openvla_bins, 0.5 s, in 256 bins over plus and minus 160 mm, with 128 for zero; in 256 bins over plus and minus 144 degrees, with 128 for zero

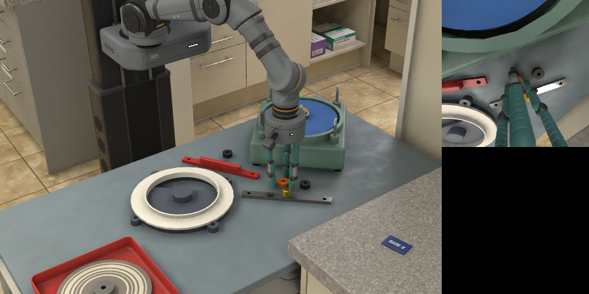R 162 86 1696, 3 85 53, 98 -13 16, 41. Base. Camera 993, -3 -85 -53

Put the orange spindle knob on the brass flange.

128 128 128 128 128 128 51 128 128 128
